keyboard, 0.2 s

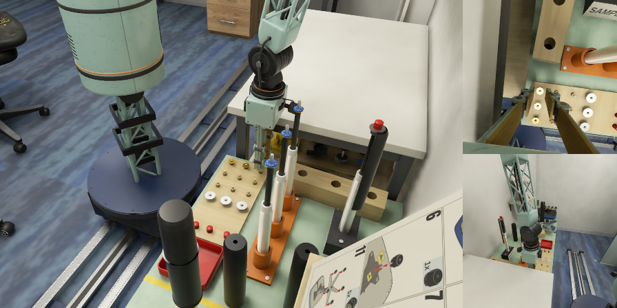R 95 733 826, -1 100 0, -39 0 -92, 32. Base. Camera 799, 0 65 76, 100 0 0

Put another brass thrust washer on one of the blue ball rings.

> f2
